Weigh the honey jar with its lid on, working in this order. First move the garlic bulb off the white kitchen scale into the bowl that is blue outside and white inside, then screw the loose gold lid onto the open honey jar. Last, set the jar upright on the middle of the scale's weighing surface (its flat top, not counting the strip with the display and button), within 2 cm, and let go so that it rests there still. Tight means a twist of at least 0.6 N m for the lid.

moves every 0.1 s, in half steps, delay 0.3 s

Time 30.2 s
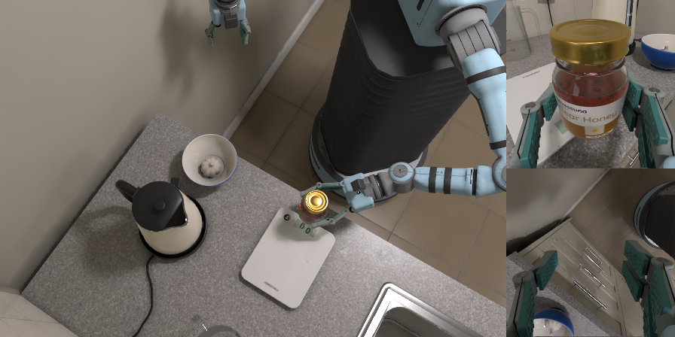C570 R478778445493600497595507530078e532740474 L531795332405525480479501598068e641756340

R500496500502474502500 L483498550500536502500
R502496500500474502500 L483498550498536502500
R500494500500476502500 L479500552496538504500
R500496502502476502500 L476506555494538503500
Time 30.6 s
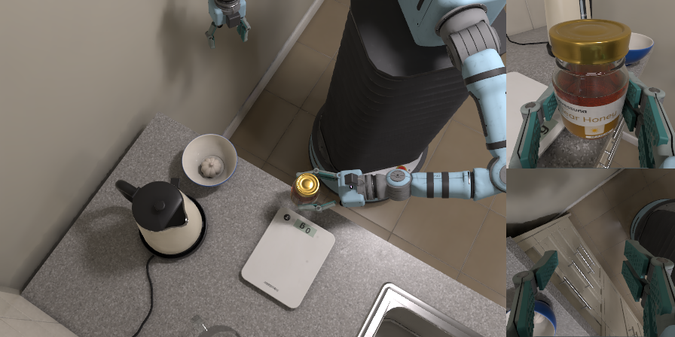C570 R477777444493600497587508548078e532739474 L527795343404526507507500600068e639762342

R500496502502474500500 L468510558494536503500
R500496500502474500500 L458516561494536503500
R500494500502474502500 L447518568494534503500
R500494500500474502500 L440514577494530501500
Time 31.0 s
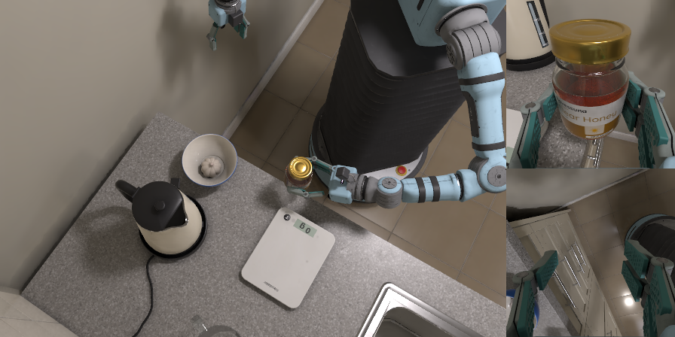C570 R477777444492600496577508564078e532738474 L522796354409526533535504594068e632777348

R500496500500474502500 L434510583496528500500
R500496502502476502500 L434502585498526502500
R500494502502476502500 L437496587498524502500
R502494500502474502500 L439492591498522502500
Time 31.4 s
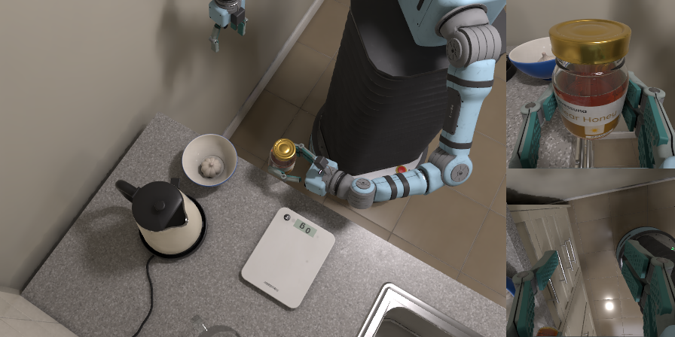C570 R477776444492600496562508578078e532738474 L510801369419526553557508582068e611791360

R502494500500474502500 L443488590500520502500
R500494500500476502500 L445486590500518502500
R500496500502476500500 L447484594500516502500
R502496500502474500500 L452484596500516502500
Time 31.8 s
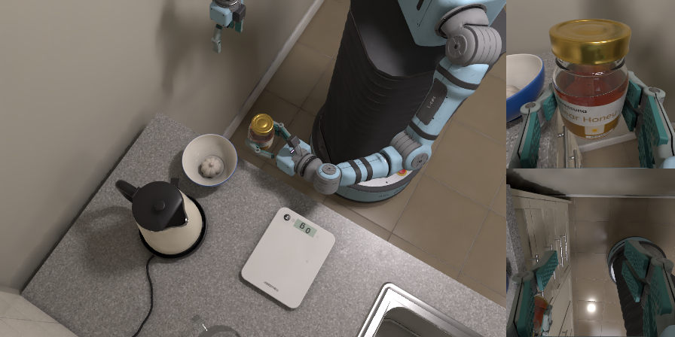C570 R477775444491600496546508588078e532737474 L497801388430526567570510570068e591793373

R502494500502474502500 L456484599500516502500
R502494500502476502500 L460486599500514500500
R502494500500476502500 L462490600500512500500
R502494500500476502500 L464494602498510502500
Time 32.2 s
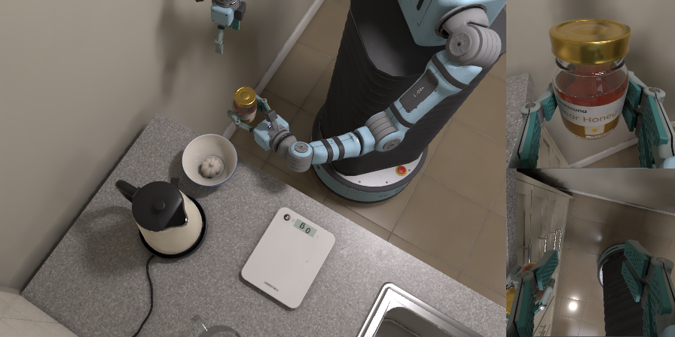C570 R477774443492600495528507596078e532735474 L486799408439525575579510561068e576790385

R500496500502480502500 L470498596498506502500
R500496500502484502500 L475504585498502500500
R502496500500488502500 L483508566500502498500
R504498500500492500500 L490504543
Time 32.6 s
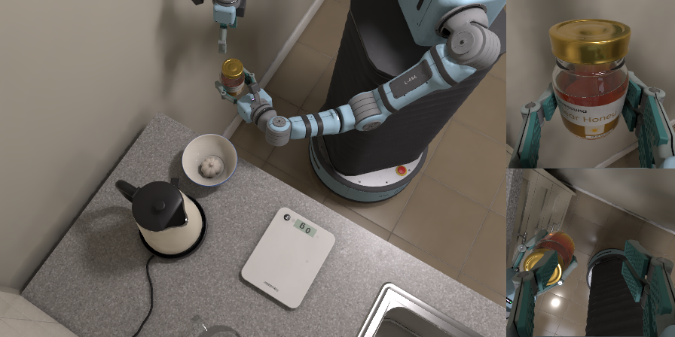C570 R477773443491599495511506599078e532735474 L478799429446526580584511553068e567785398

L496500523500500500500
L499496510
L500496504
hold
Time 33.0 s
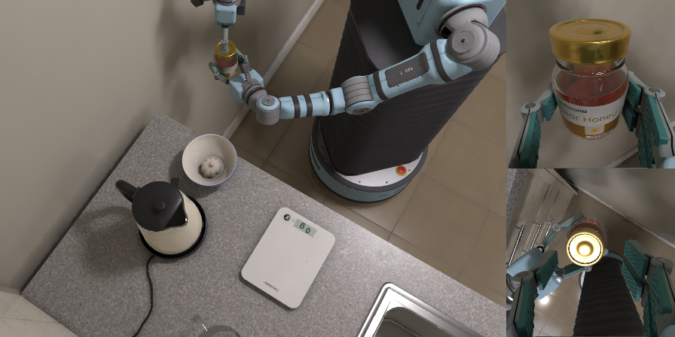C570 R477773443491599495503505600078e532735474 L474801441447527580585510552068e564783404

hold
hold
hold
R502498500 L502496500
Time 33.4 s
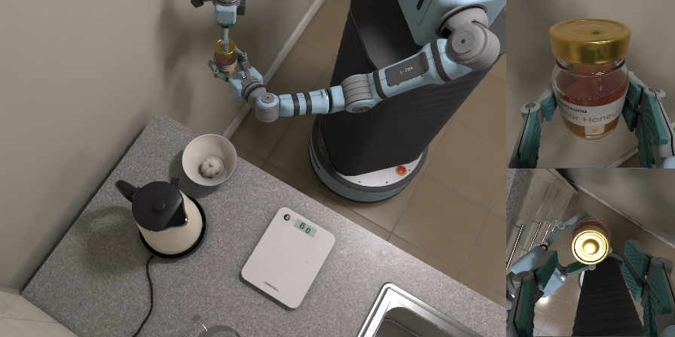C570 R477773443491599495503505600078e532735474 L474801442447527580585510552068e564783404

hold
L502496500
hold
hold
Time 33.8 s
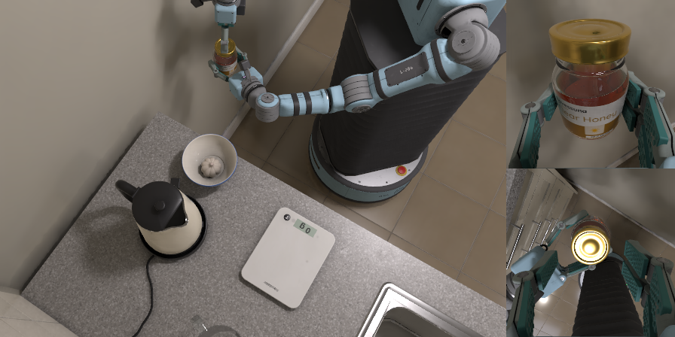C570 R477773443491599495503505600078e532735474 L474801442447527580585510552068e564783404

R502502500
R502508500
R502516500
R502522498
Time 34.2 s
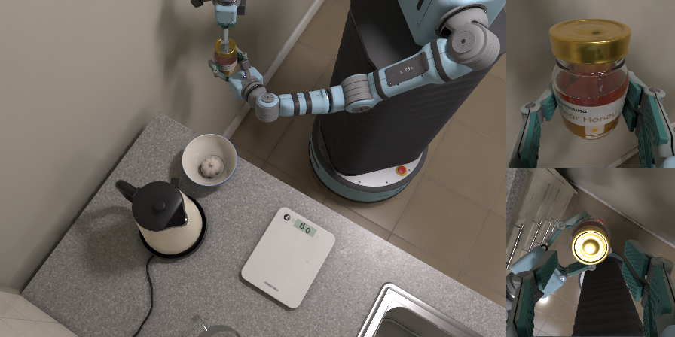C570 R477773443491599495503505600078e532735474 L474801442447527580585510552068e564783404

R500528498
R500530498
R500526498
R500522498
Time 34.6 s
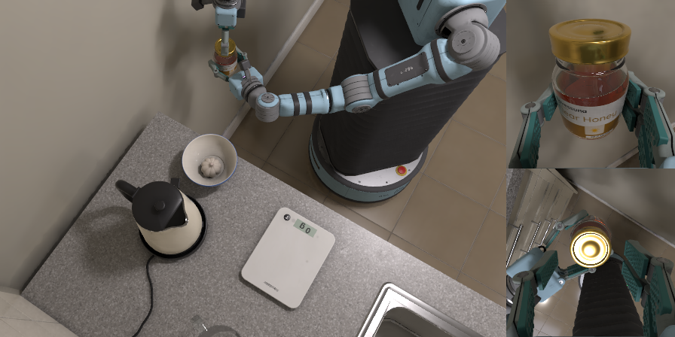C570 R477777443491599495503505600078e532739474 L474801442447527580585510552068e564783404

R500514500
R500506500
R500502500
hold
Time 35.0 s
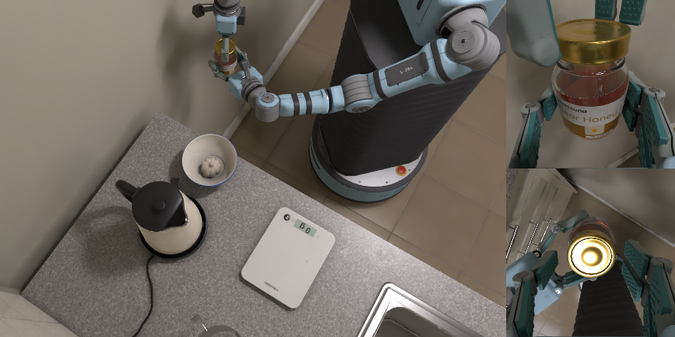C570 R476782442491600495503505600078e532741474 L474801442447527580585510552068e564783404

hold
R502500502500500500469
hold
R502498500
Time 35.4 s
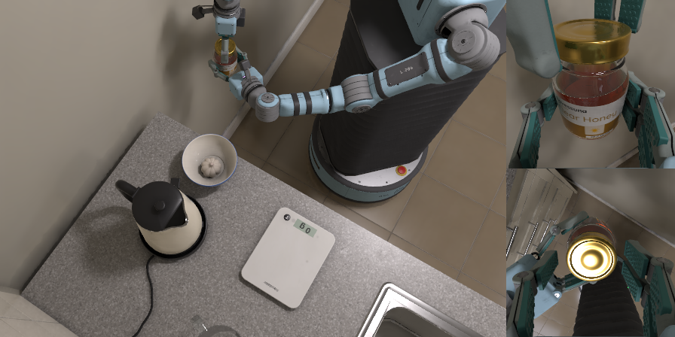C570 R476783442491599495503505600078e532741474 L474801442447527580585510552068e564783404

hold
hold
hold
R502498500500502500500
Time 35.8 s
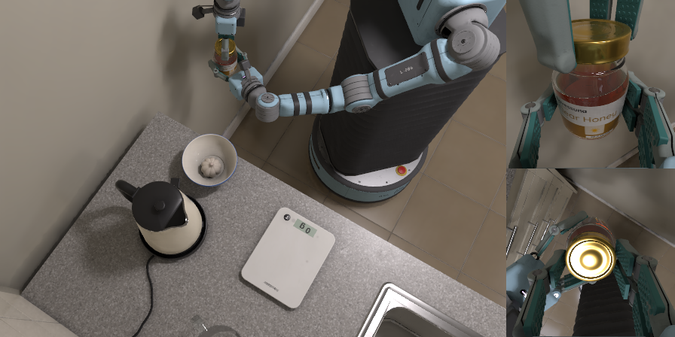C570 R476783443491599495503505600058e532741474 L474801442447527580585510552068e564783404

R502500500498516500500
R502502500496532500500
R502502500494554499500
R500500500494574497500
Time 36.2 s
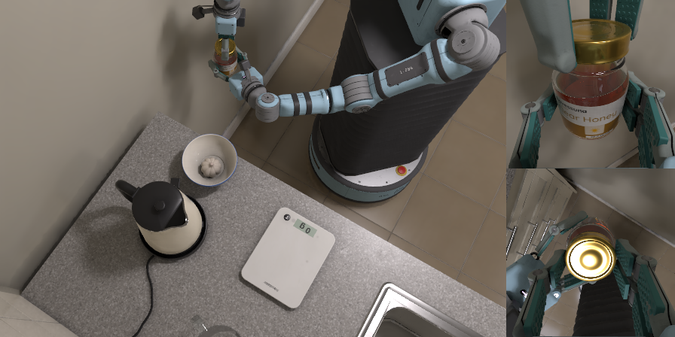C570 R476783442491600495505505600057e532742474 L474801442447527580585510552068e564783404

R500500500491590495500
R502500500489600495500
R502500500489608495500
R502500500491606495500
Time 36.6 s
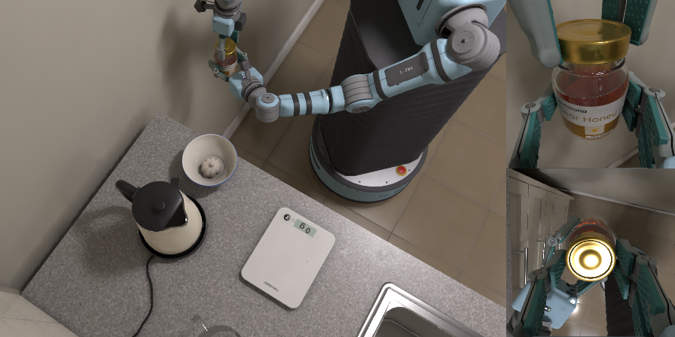C570 R476783442491599495548508587057e532742474 L474801442447527580585510552068e564783404

R502500500491604495500
R502500500489604495500
R502500502489606495500
R502500502489606493500
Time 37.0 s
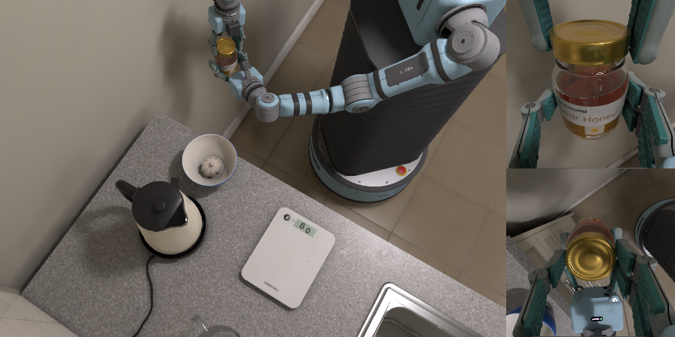C570 R476783442491599495596510526057e532742473 L474801442447527580585511552068e564783404

R502500502489608493500
R504500500491606493500
R504500500491604493500
R504498500489606495500
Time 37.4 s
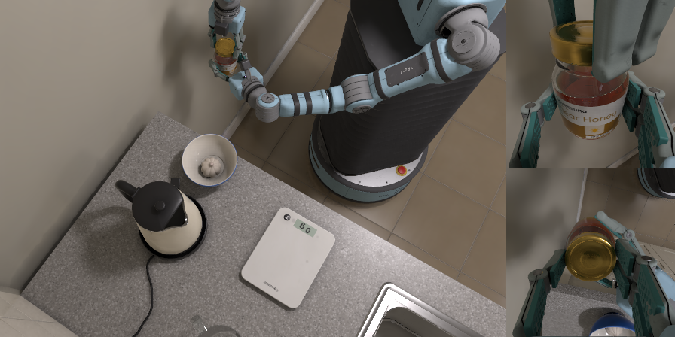C570 R476784442491599495585505448057e532742474 L474801442447527580585511552068e564783404

R504498502489606495500
R504500502489606493500 L500498502
R504500500489604493500
R504498500489606493500
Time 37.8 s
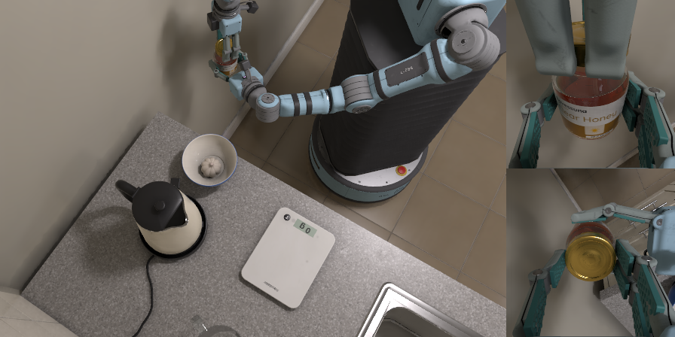C570 R476783442490599495523497403057e532743473 L474801442447527580585511552068e565783404

R504498498489604493500
R504498498489602493500
R504498500491592495500
R504498500491576495500
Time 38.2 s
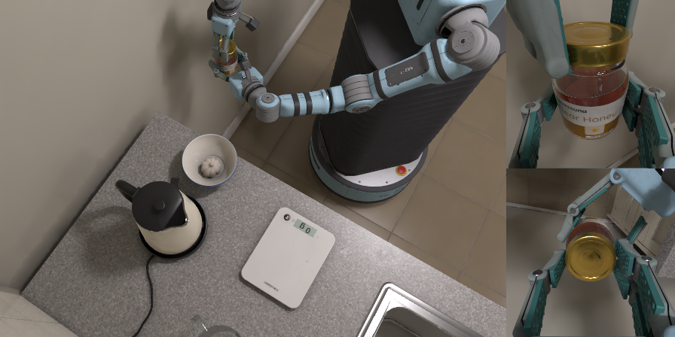C570 R476784443490599495447491416057e532742474 L474801442447527580585511552068e564783404

R504498500494560497500
R504498498496546496500
R504498498496538496500
R504496498496534498500
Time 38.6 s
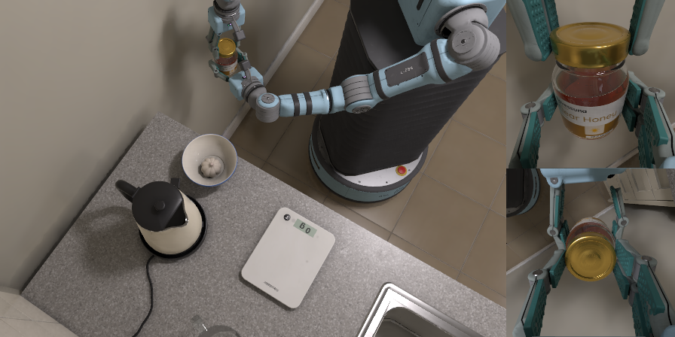C570 R476784443491599495407490464057e532742474 L474801442447527581585510552068e564783404

R504498500496530498500
R502498500496524498500
R502498500498516498500
hold
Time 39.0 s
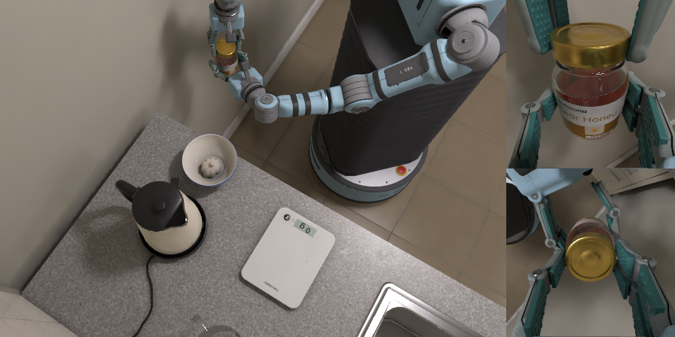C570 R476784443491599496401490489057e532743473 L475801442449527582586510550068e563782403

R502498498
hold
hold
R502498500498506500519
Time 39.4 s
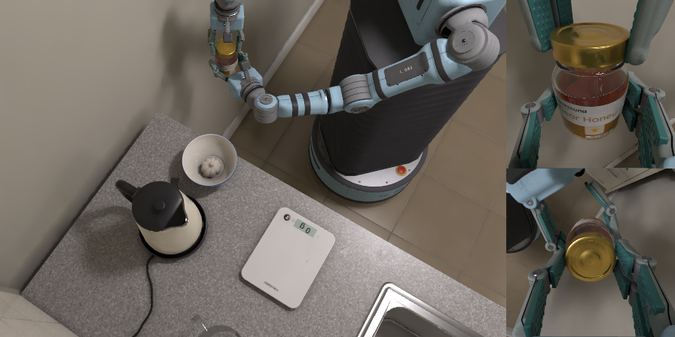C570 R476784443491600496401491495057e532742473 L475801442450527582586510550068e563782403

hold
hold
hold
R502496500
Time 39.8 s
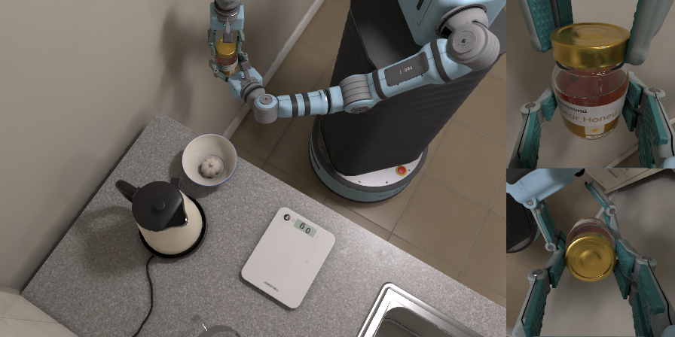C570 R476784442491599496401490495061e532742473 L474801442448527581585510551068e564783404

R502488500
R502478502
R504464502 L502496496
R506452503 L505496491500498500500
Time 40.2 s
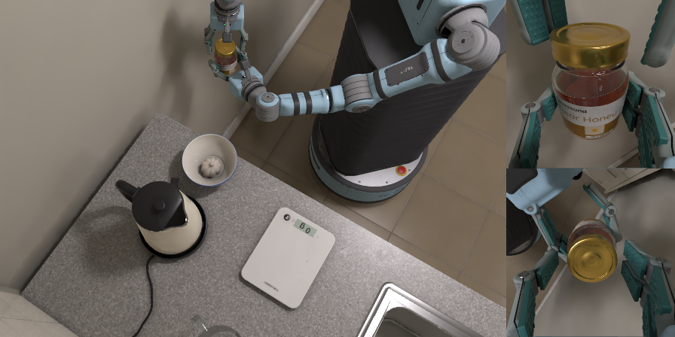C570 R476783442491599495400491498077e532742473 L474801442447527580584510553068e564783404

R506456503 L509496475500494500500
R506470503 L516494456502490500500
R504486500 L523492433504486500500
L527492413502484500500
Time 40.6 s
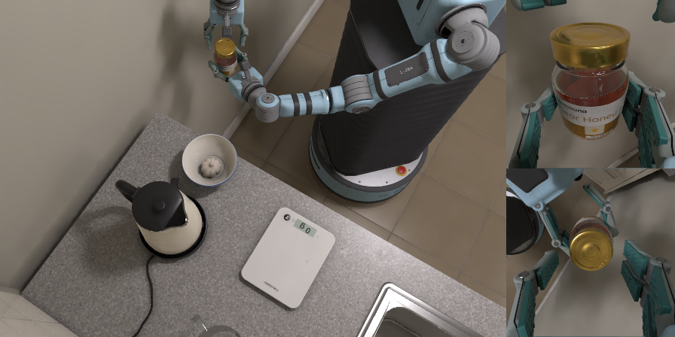C570 R477775443491599495400491498077e532737474 L474801440446527579584510554068e566785403

L530492400502482502500
L531490396504480502500
L533490396504478500500
L535492396502478500500
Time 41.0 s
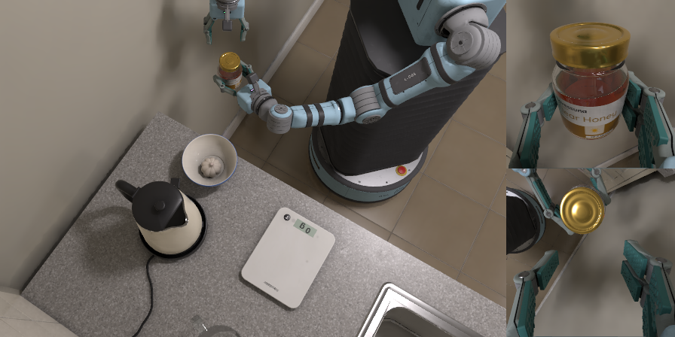C570 R477772443491599495400491498077e532735474 L479800424437527573577509563068e575792395

L538494400502478500500
L542494401502478500500
L546496403502478500500
R502498502 L548498401502476500500
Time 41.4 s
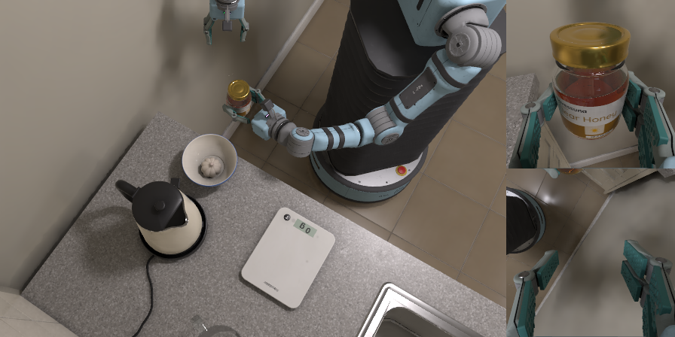C570 R477772443491599495400491498077e532735474 L486798402426526562566508575068e587795382

L546500399502476500500
L544500399502478500500
L540498397502478500500
L537498396502476500500
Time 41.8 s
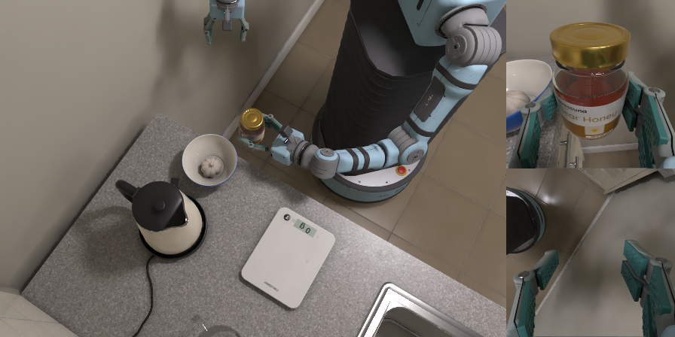C570 R477772443491599495400491498077e532736474 L496798380417526550553506585068e602795368

L535500394502476500500
L533500392502476498500
L531500390502476498500
L527500391500476500500
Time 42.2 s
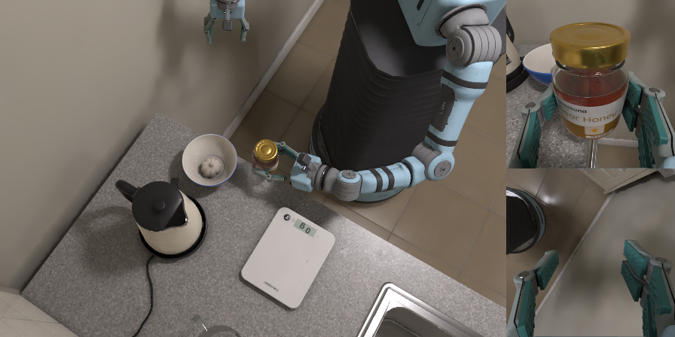C570 R477772443491599495400491498077e532736474 L505798358410526536539504592068e614788357

L525500391500476500500
L523498389500476498500
L520498387502476498500
L517500390502476498500
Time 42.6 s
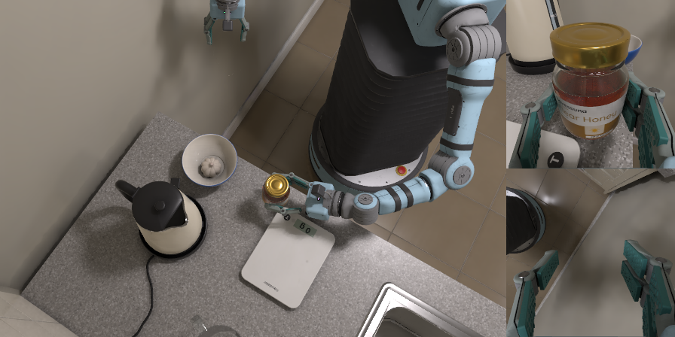C570 R477772443491599495400491498077e532736474 L511798335406526522523502597068e618781350

L513500396500476498500
L510504406500478500500
L507510433500484500500
L505514455500488498500
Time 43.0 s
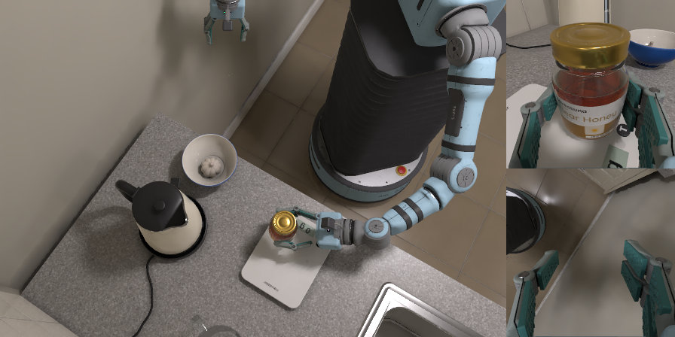C570 R477772443491599495400491498077e532736474 L514799312404527508508500600068e614776347

L504516477
L503516494
L502510500
L502506500
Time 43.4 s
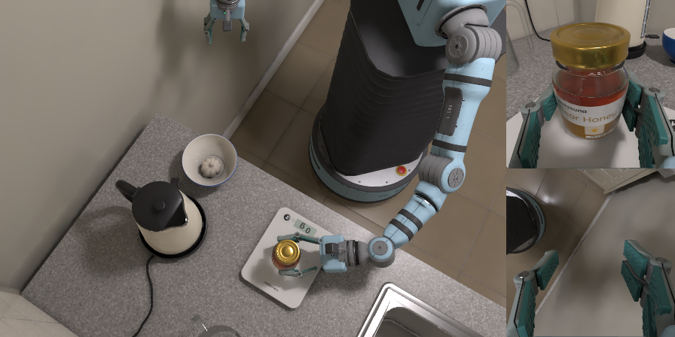C570 R477772443491599495400491498077e532736474 L516801299404527499499499600068e607774347

hold
hold
L500496502
hold
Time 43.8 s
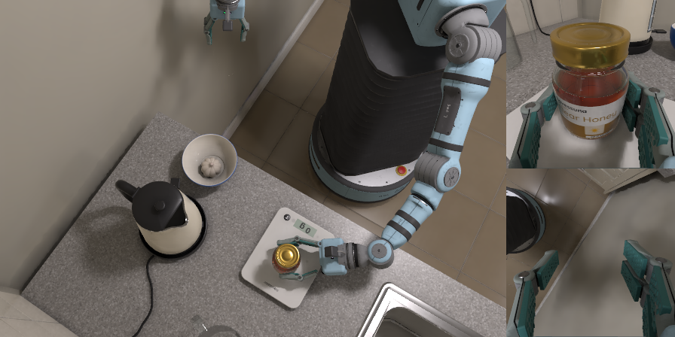C570 R477772443491599495400491498077e532736474 L516804299404528498498500600068e606775347

hold
hold
L500498502500500500524
hold
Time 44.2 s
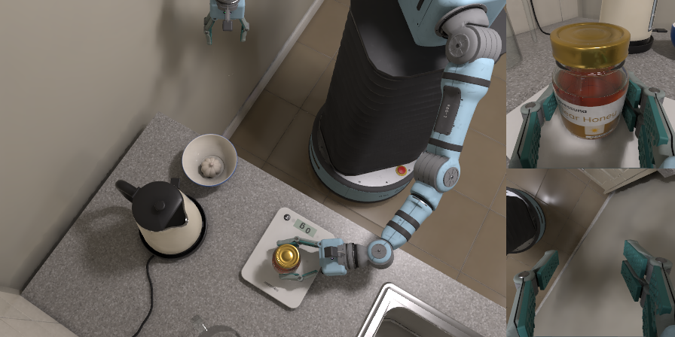C570 R477772443491599495400491498077e532736474 L516804299404528498498500600068e606775347

hold
hold
hold
hold
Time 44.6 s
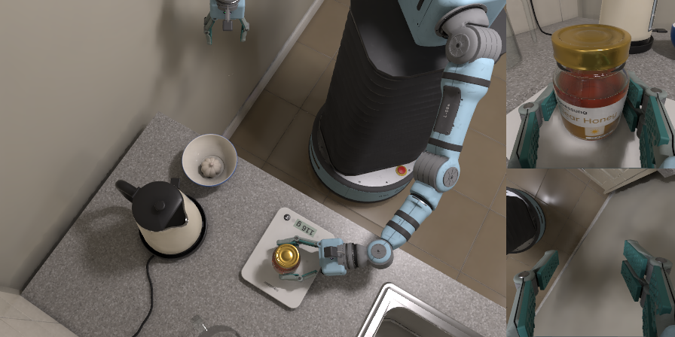C570 R477772443491599495400491498077e532736474 L516804299404528498498500600083e605775347

L504500500
L512498501
L524492501
L538486500
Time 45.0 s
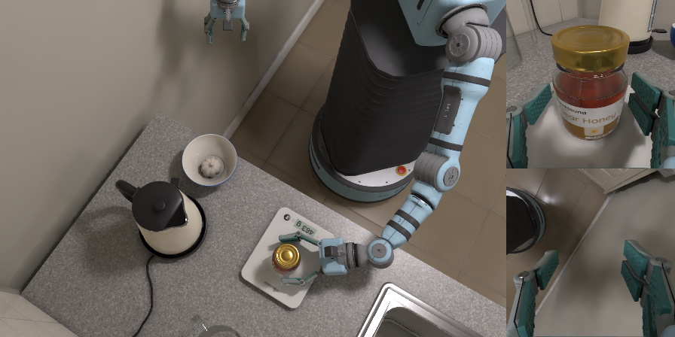C570 R477772443491599495400491498077e532736474 L516804299404528498498499600092e606775347

L554478500498500502500
L567468503
L569462505
L561462506
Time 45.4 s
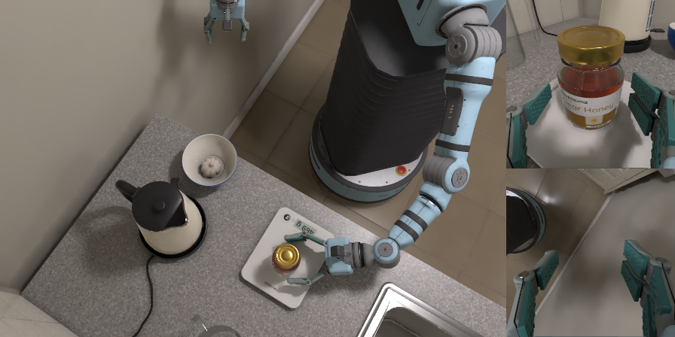C570 R477772443491599495400491498077e532736474 L522802298404528498497500600092e617774345

L545468503
L528476503
L516486502
L508494501500502500500
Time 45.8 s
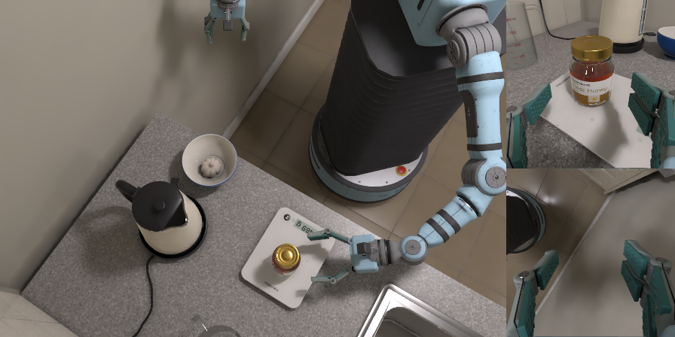C570 R478772443491599495400491498077e532736474 L536794299404528497497500600092e634760340

hold
hold
hold
hold
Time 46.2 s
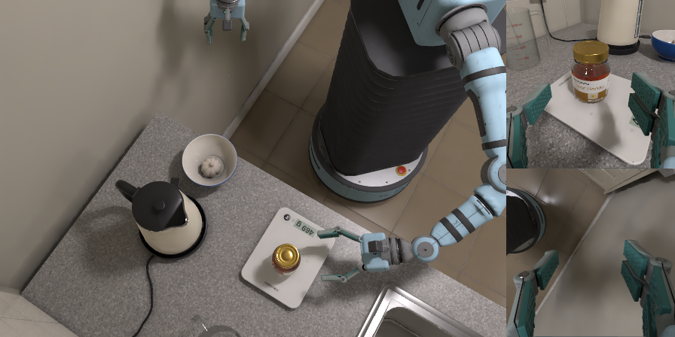C570 R477772443491599495400491498077e532736474 L539792299404528498498500600092e636755338

hold
hold
hold
hold
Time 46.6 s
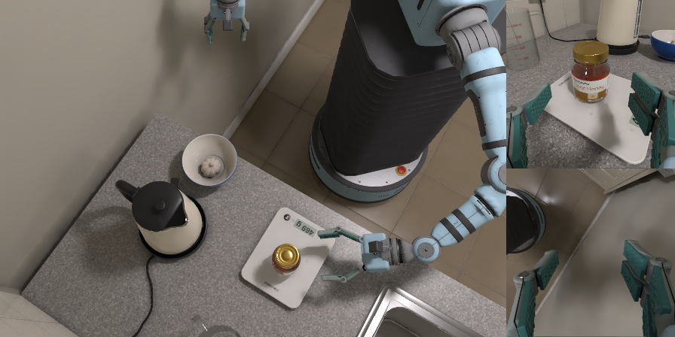C570 R477772443491599495400491498077e532736474 L539792299404527498498500600092e636755338

hold
hold
hold
hold
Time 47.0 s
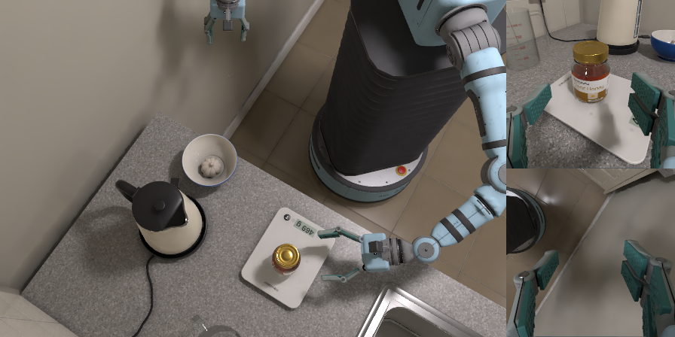C570 R477772443491599495400491498077e532736474 L539792299404527498498500600092e636755338

done
